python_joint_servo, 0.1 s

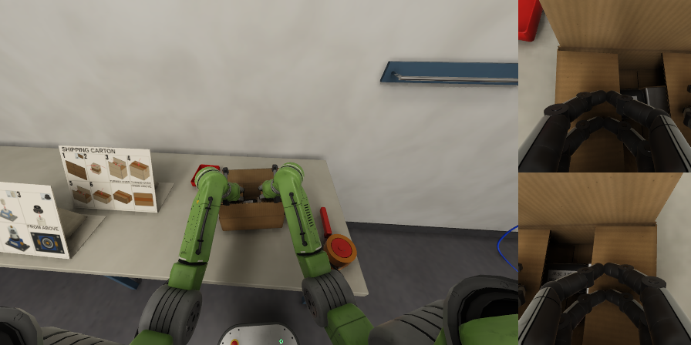R joints -12 -13 66 69 42 -114 138, 582 -66 125, 46 19 -87, 10 -98 -16, 0, tips 18 -7 146, 18 6 146, -18 7 146, -18 -6 145. L joints -12 -22 81 58 38 -107 135, 576 71 124, 46 -17 -87, -8 -98 16, 0, tips 18 8 146, 18 -5 146, -18 -8 146, -18 5 145. Torso joints 721. Base. Head -3 44. Camera 114 -4 712, 72 -4 -69, -5 -100 0
right.servo_j([-0.215, -0.226, 1.150, 1.211, 0.740, -1.987, 2.410])
right.gripper.move(0.000)
right.move_thumb(0.018, -0.007, 0.146)
right.move_index(0.018, 0.006, 0.146)
right.move_middle(-0.018, 0.007, 0.146)
right.move_ring(-0.018, -0.006, 0.145)
left.servo_j([-0.213, -0.378, 1.410, 1.015, 0.665, -1.861, 2.354])
left.gripper.move(0.000)
left.move_thumb(0.018, 0.008, 0.146)
left.move_index(0.018, -0.005, 0.146)
left.move_middle(-0.018, -0.008, 0.146)
left.move_ring(-0.018, 0.005, 0.145)
torso.move(0.721)
base.move(0.000, 0.000, 0.000)
head.move(-0.054, 0.767)

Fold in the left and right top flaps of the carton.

right.servo_j([-0.219, -0.231, 1.123, 1.215, 0.719, -1.946, 2.392])
right.move_thumb(0.018, -0.004, 0.145)
right.move_index(0.018, 0.002, 0.145)
right.move_middle(-0.018, 0.004, 0.145)
right.move_ring(-0.018, -0.004, 0.144)
left.servo_j([-0.216, -0.379, 1.382, 1.016, 0.648, -1.822, 2.337])
left.move_thumb(0.018, 0.005, 0.144)
left.move_index(0.018, -0.001, 0.144)
left.move_middle(-0.018, -0.003, 0.144)
left.move_ring(-0.018, 0.003, 0.144)
